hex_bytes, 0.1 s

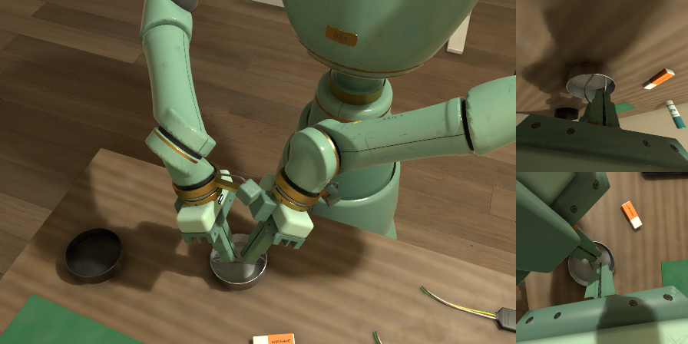R -45 699 402, 27 92 -27, -26 -20 -94, 2. L -10 705 402, -49 81 -32, 28 -20 -94, 2. Camera 1560, 0 78 63, 100 0 0

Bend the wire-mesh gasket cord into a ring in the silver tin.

7DE7FC84B782854833FF180C8138347D17F485EFFF
